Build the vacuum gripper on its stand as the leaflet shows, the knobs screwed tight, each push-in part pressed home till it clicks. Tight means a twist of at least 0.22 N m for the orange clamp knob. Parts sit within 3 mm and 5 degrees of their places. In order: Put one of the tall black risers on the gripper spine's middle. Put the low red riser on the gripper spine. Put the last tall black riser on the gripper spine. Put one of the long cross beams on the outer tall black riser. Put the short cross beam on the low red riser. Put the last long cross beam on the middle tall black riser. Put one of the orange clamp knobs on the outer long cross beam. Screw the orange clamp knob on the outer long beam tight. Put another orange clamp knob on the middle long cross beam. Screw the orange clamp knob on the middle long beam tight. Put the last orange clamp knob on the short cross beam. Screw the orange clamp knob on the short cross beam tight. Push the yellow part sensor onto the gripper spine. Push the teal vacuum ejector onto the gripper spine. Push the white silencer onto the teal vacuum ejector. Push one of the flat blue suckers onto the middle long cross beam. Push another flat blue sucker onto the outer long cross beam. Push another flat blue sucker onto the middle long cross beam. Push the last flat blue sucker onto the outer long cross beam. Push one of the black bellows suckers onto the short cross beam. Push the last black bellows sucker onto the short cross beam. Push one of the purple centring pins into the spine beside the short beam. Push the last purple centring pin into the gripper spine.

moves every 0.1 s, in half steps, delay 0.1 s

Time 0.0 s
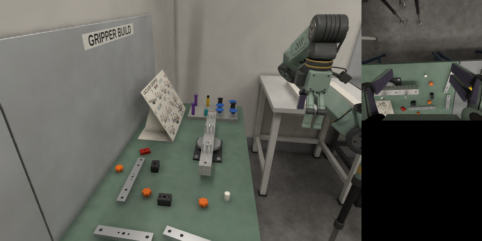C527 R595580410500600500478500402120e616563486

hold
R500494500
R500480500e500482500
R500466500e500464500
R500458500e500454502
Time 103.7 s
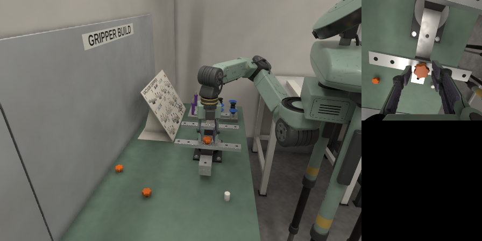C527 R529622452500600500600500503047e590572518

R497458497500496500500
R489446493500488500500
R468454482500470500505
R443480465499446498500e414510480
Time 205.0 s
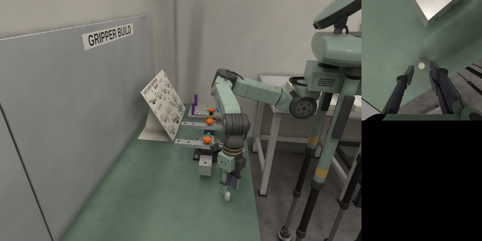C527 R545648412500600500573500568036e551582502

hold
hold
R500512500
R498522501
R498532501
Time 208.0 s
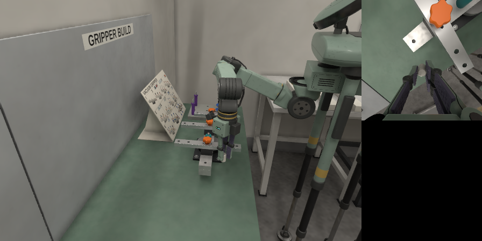C527 R540621433499600499574501568018e558570521

R477434608
R478442610
R476452611
R479468606
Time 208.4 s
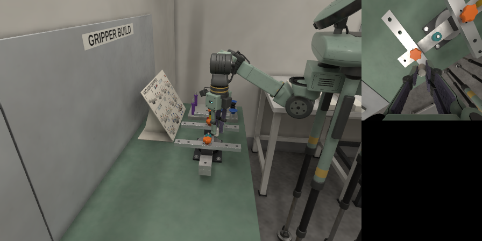C527 R536608455500600499573501568018e566567538

R479496595
R484524574e521528552
R489544546e509534537
R495552521
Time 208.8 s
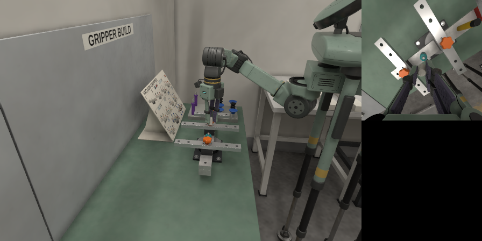C527 R533610470500600500573500568018e571569548

R498542507
R501528502
hold
hold
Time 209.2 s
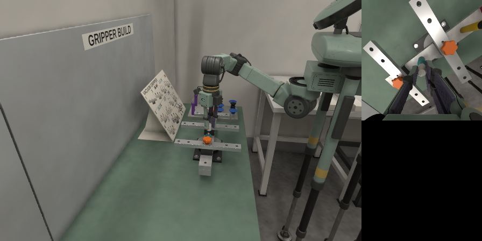C527 R532618471500600500573500568018e571574551

R500500500
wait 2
R500508500
R499518498
R499524498
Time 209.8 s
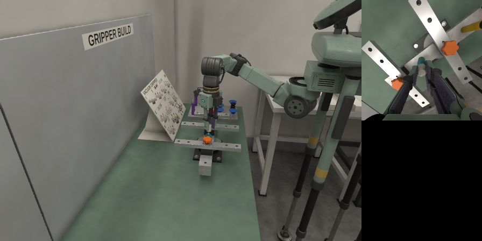C527 R532619471500600500573500568018e571574551

R500522500
R500522500
R500522500
R500520500
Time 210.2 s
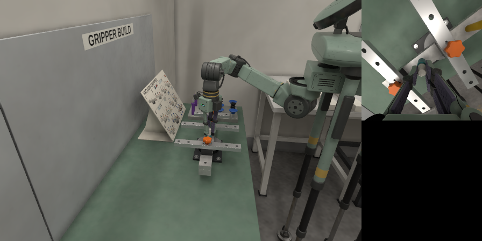C527 R532623471500600500574500568018e571576552

R500524500
R500526500
R500524500
R500516500
R500508500
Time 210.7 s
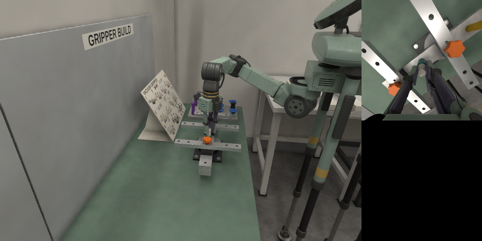C527 R532623471499600500574501568018e571576552

R500502500
R502496499
hold
R502494499
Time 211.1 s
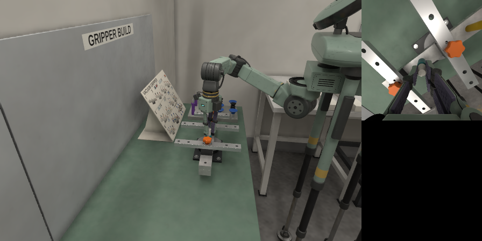C527 R532623471500600500574500568018e571576552

hold
hold
R500494500499500498516
hold
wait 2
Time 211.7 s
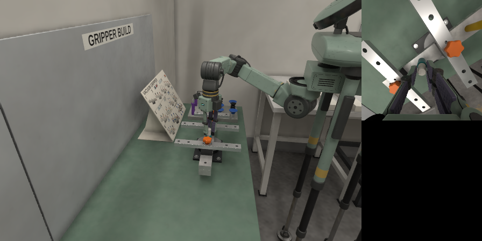C527 R532622471500600500574500568030e571576552

R500502500
hold
R500492500
R500476500
R502456506
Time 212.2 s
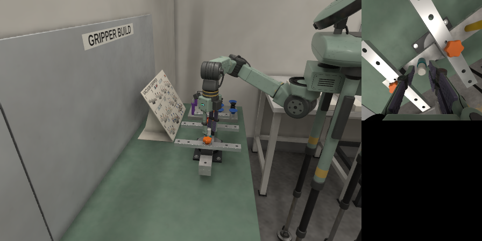C527 R532621471500600500574500568034e571575551

R507438514e511478502
R517440541500502500532e528484524
R529458575e551494552
R540482605500502500500e570512575
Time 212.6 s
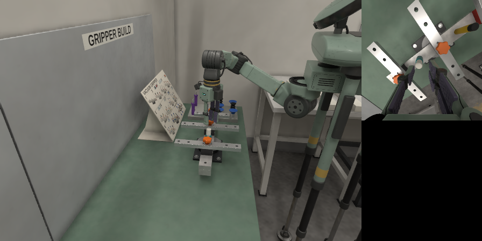C527 R535610477500600500574500567037e577572556

R547500617500504500500e582526585
R545512618e599514581
R546518622502504499500e614504574
R549518623e619508565
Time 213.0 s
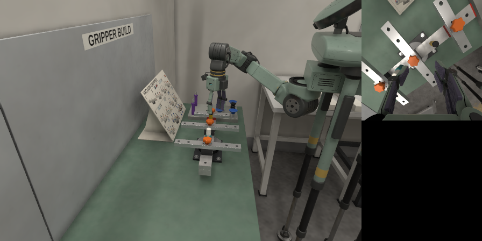C527 R543609497499600499575501566065e591575570

R549518618501502497500e623506553
R547518619501504497500e626504542
R545516620e627498529
R545516620502504499500e616512522
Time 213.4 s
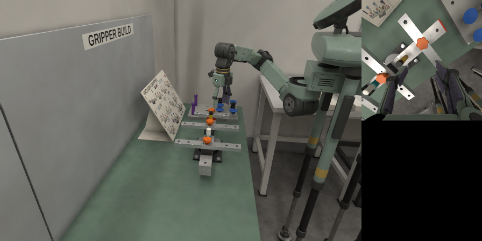C527 R554614525500600500577500564066e624576583

R549518623e623504511
R548518621500504500500e612510504
R548518621e604504494
R546516622502504499500e594502489
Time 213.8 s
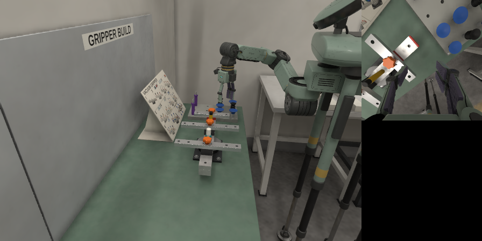C527 R564617550500600499579501562066e648579584

R547516619e579508489
R547518619502504499500e572498482
R548522621e565498481
R545522620502504499500e550506486
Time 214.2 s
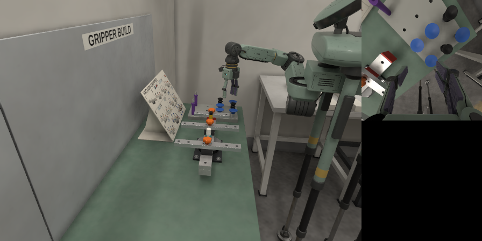C527 R574621575500600499580500560066e663579580

R545530620
R542538610502504499500
R536546595
R526552573
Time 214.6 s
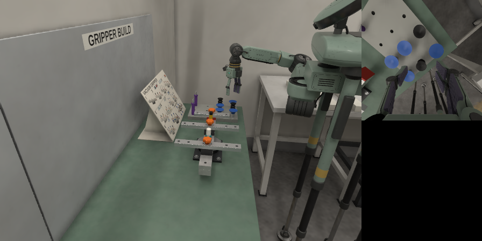C527 R583627598500600499581500558066e670585580

R515556548
R506548521
R502536506
R500520500
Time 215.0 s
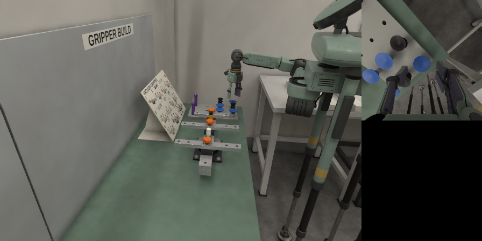C527 R586637607500600500581500558066e671589580

hold
R498502501500502500500
hold
hold
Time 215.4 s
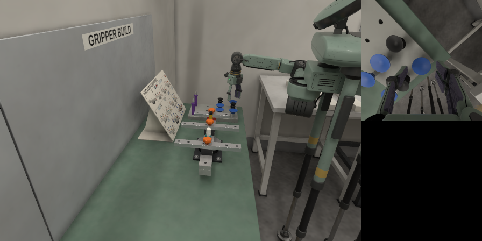C527 R586639607500600500582500558066e672590580

hold
R500508500
R499520498
R500532500
R500534500
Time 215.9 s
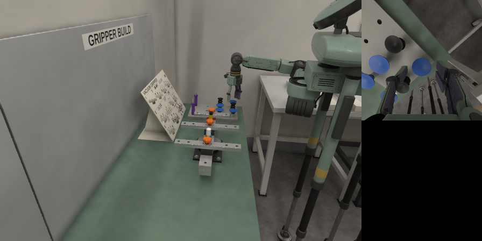C527 R586641607500600500582500557066e672591581

R500528500
R500518500
hold
hold
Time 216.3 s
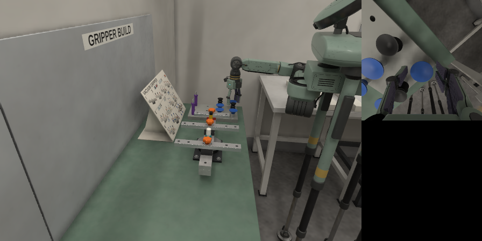C527 R586647607500600500582500557066e672594581

R499500498501500502470
hold
R500502500
hold
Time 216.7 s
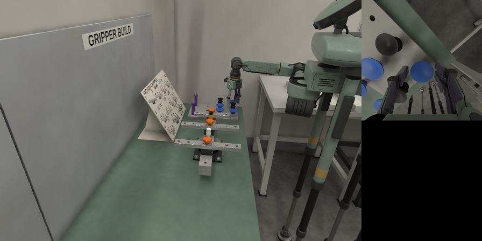C527 R586647607500600500582500557055e673594581

hold
hold
hold
hold
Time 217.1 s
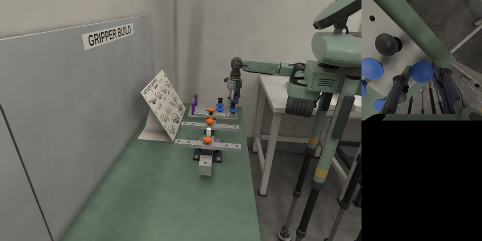C527 R586647607500600500582500557047e673594581

hold
hold
R500490500
R500480500
R500468500
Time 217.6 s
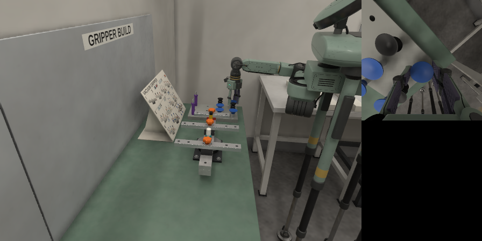C527 R586646607500600500582500557047e673593581

R499458496
R496436482
R493418462
R488414432
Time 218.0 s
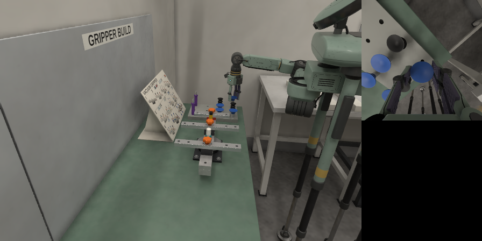C527 R586638605499600500582500557047e672589580

R484422408
R480438392e487462494
R479450382e482466496
R478460374
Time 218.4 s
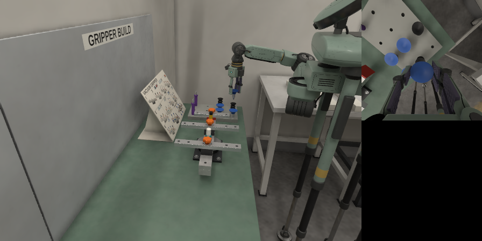C527 R582620585499600501582500557047e670578578

R478468374
R478472374
R477474370e449474506
R477474370e435486513
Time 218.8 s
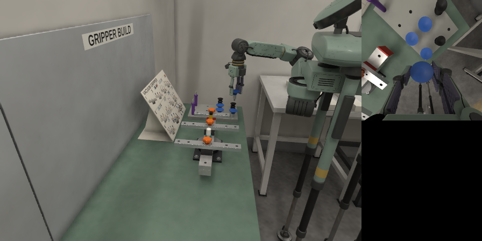C527 R578614563500600501582500557047e666571577

R477474370e416492515
R477474370e408484510
R477476370e398482505
R477476372e394474494
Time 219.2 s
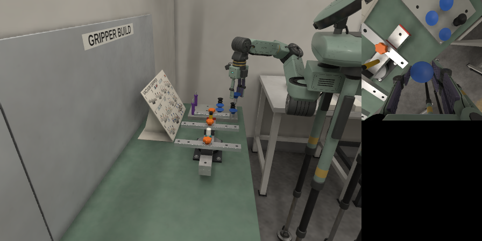C527 R573609536500600501582499557047e650568579

R475478373e385474486
R475480371e369480479
R475484371e348502474
R479496382e356512467
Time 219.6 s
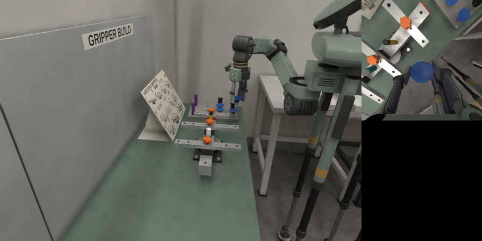C527 R569604510500600501582499557047e626562576

R481508394e371516461
R485524423e412512468
R490536448
R496536478
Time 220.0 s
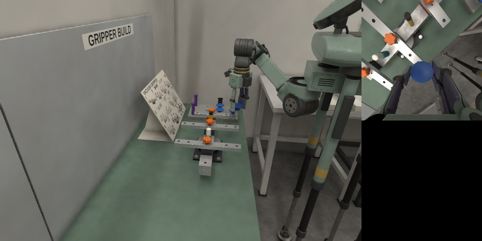C527 R564607488500600501582499557047e599564568

R500526494
R500514500
hold
hold
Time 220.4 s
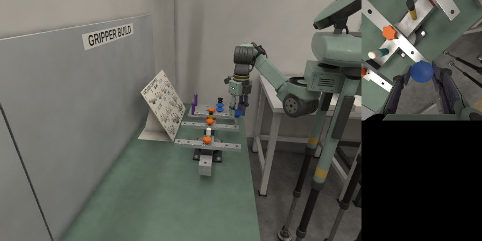C527 R564611486500600500582500557047e598565568

hold
R500506500
R498514501
R498520501
R500520500
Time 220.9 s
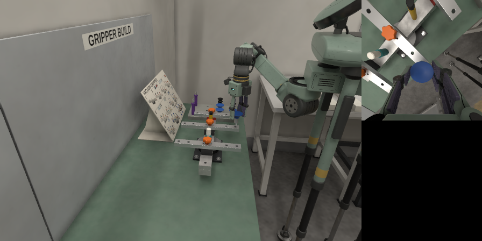C527 R564613486500600500582500557047e598566569

R502520499
R502520499
R502520499
R500520500499498498500
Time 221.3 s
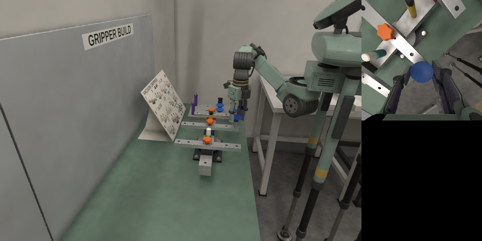C527 R564617486499600500582500557047e598567569

R500522500e487524505
R500526500e481532507
R501526497499500498500e488524507
Re492516503
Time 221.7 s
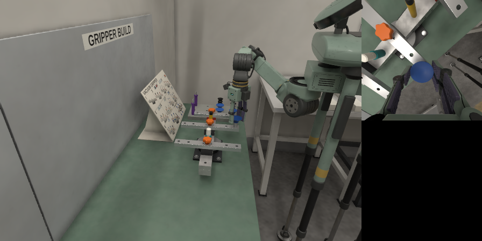C527 R564618486499600500582500558047e596570570

R501518497e491518503
R502508499e488520502
R502502499e489514500
R501496497
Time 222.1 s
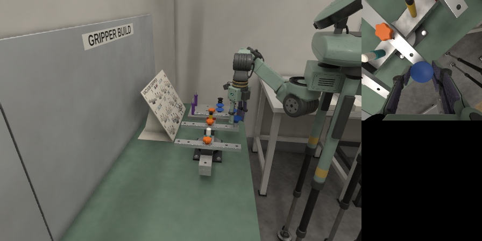C527 R564618486499600500582501558047e594572570

hold
hold
R501496497499500498515
hold
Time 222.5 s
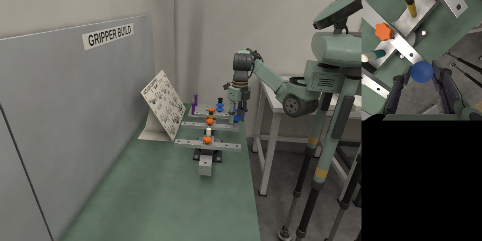C527 R564618486500600500582500558047e594572570

hold
hold
R501498502
R500484500
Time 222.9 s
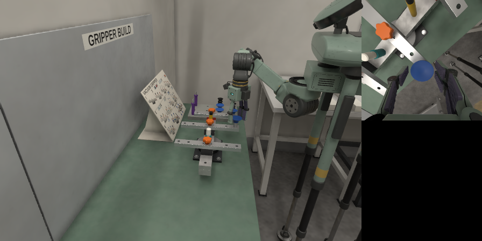C527 R564617486500600499582500558062e594572570

R501468502
R502450510
R505442526500500500504
R511458560502502499500e542510529
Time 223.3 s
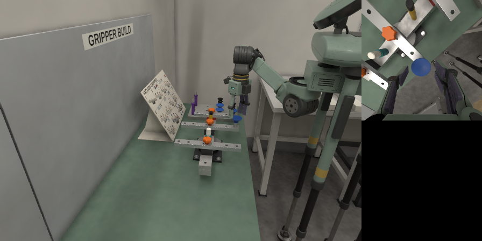C527 R564610487500600500582500558062e595570569

R516484592502504499500e569532550
R519512612500506500500e608532559
R523526622500506500500e634524554
R523534623502506499500e647514541
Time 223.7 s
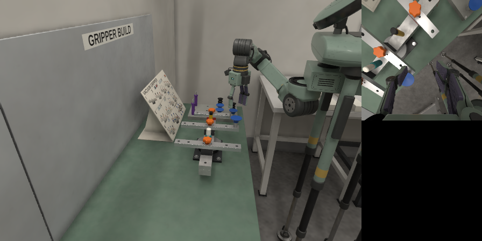C527 R568607506500600499583501555066e609574578

R522536620502506499500e642508523
R522538620502506499500e641502509
R523536622e631502497
R524538621502504499500e612512493
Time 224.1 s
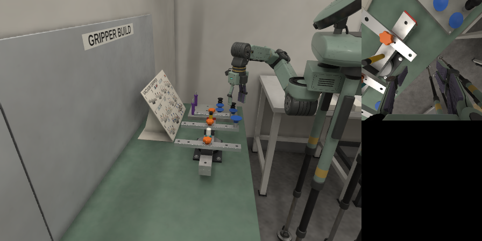C527 R573615531500600499586500552066e639577584

R522540620502506499500e598512488
R521544618502506499500e584512485
R519546612503506501500e566524489
R518552604
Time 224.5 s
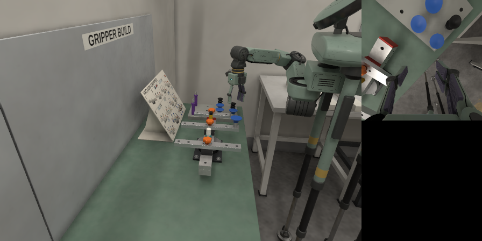C527 R577623556501600499587500549066e660579581

R515554584502504499500
R511556560
R504552535
R501540515
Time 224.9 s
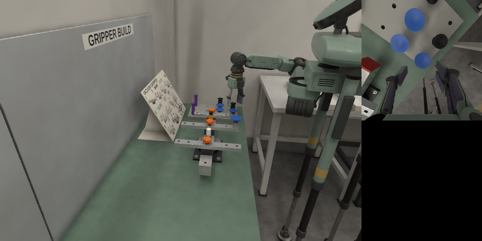C527 R581636572501600499588500547066e669589581

R499528504
R500514500
hold
hold
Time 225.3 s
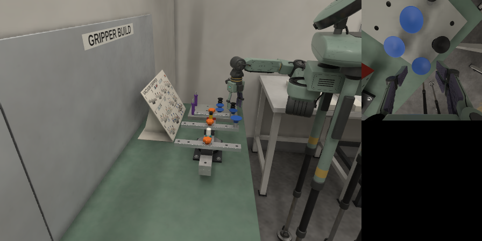C527 R581640572501600500588499547066e669590581

hold
R497510499
R497520499
R497530499
R498534501
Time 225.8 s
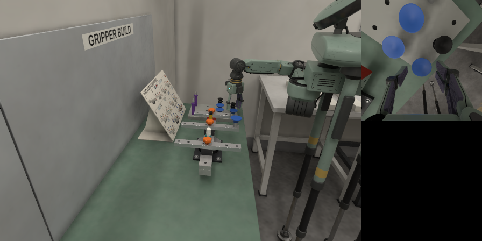C527 R580643572501600500588499547066e669592582

R500528500
R500518500
R500508500
hold
